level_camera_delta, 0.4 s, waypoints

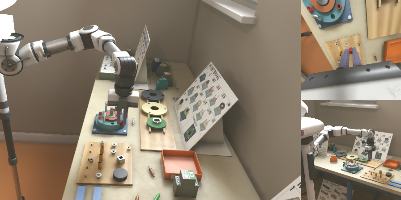R -50 557 900, 0 100 0, 100 0 6, 12. Base. Camera 684, 5 45 89, 99 -11 0

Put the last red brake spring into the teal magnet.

R466483579500484501497 B500500500
